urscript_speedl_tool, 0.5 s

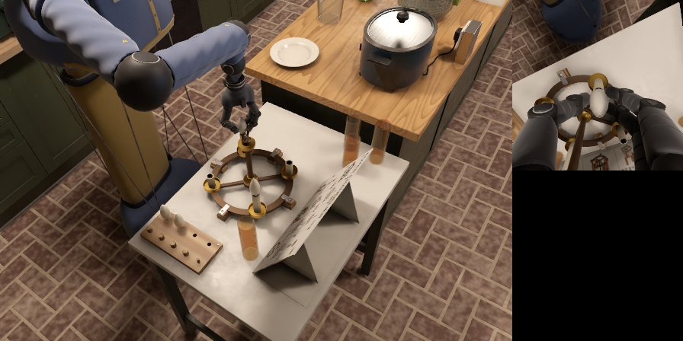R -123 1092 1118, 1 100 -1, 89 0 45, 21, tips 0 -23 177, 15 22 178, -15 20 178. Base. Camera 1255, -5 77 64, 100 7 0

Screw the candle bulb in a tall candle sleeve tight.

speedl(in_tool([0.004, -0.001, 0.001, -0.01, 0.00, 1.00]), a=5)
rq_move(244)
set_thumb([0.000, 0.000, 0.000])
set_index([0.000, 0.000, 0.000])
set_middle([0.000, 0.000, 0.000])
set_base([0.000, 0.000, 0.000])
